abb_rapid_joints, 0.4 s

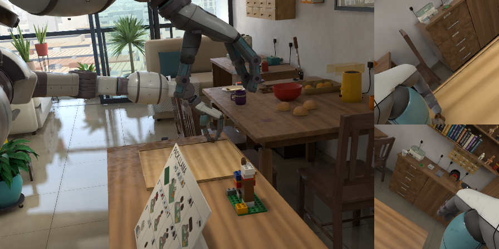R joints 16 123 22 119 102 -58 44, 603 -348 499, 0 0 -100, 100 0 0, 119, tips 21 -14 152, 30 130 154, 6 130 155. L joints 85 61 -72 60 94 -44 -20, 837 620 40, 0 0 -100, -98 20 0, 2, tips 21 -40 153, 25 -71 154, 9 -55 87. Torso joints 492. Base. Camera 391 -1149 684, 17 94 -30, 98 -21 -7
T_ROB_R: MoveAbsJ [16.5,123.3,21.8,119.0,101.6,-57.5,43.8], vmax, fine, tool0;
T_ROB_R: g_MoveTo 119.0;
T_ROB_R: Set_thumb [21.3,-13.6,151.9];
T_ROB_R: Set_index [29.9,129.6,153.6];
T_ROB_R: Set_middle [5.7,130.3,154.5];
T_ROB_L: MoveAbsJ [85.0,60.7,-72.0,59.7,94.0,-43.5,-19.8], vmax, fine, tool0;
T_ROB_L: g_MoveTo 2.1;
T_ROB_L: Set_thumb [21.2,-40.1,152.5];
T_ROB_L: Set_index [24.6,-70.7,154.4];
T_ROB_L: Set_middle [8.8,-54.6,86.7];
Set_torso [491.9];
Set_base [0.0,0.0,0.0];

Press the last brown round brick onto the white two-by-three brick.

T_ROB_R: MoveAbsJ [16.2,123.3,21.7,119.0,101.5,-57.4,43.8], vmax, fine, tool0;
T_ROB_R: Set_thumb [21.2,-13.5,151.9];
T_ROB_L: MoveAbsJ [87.4,61.7,-73.5,68.4,93.6,-46.0,-20.0], vmax, fine, tool0;
T_ROB_L: g_MoveTo 0.0;
T_ROB_L: Set_thumb [22.4,-52.1,149.7];
T_ROB_L: Set_index [26.1,-59.6,150.4];
T_ROB_L: Set_middle [8.8,-54.6,80.8];
Set_torso [492.9];
Set_base [0.0,-0.1,0.0];
